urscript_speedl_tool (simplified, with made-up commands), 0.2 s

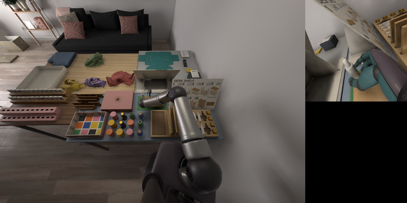R 91 801 573, 28 50 82, 95 0 -32, 20, tips 15 22 124, 16 71 126, 6 43 74, -10 40 66, -21 39 60. Camera 868, 0 85 53, 100 0 0

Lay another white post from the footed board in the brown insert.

speedl(in_tool([0.000, 0.000, 0.000, 0.00, 0.00, 0.00]), a=5)
rq_move(216)
set_thumb([0.000, 0.006, 0.000])
set_index([0.000, -0.010, 0.000])
set_middle([0.000, 0.000, 0.000])
set_ring([0.000, 0.000, 0.000])
set_little([0.000, 0.000, 0.000])
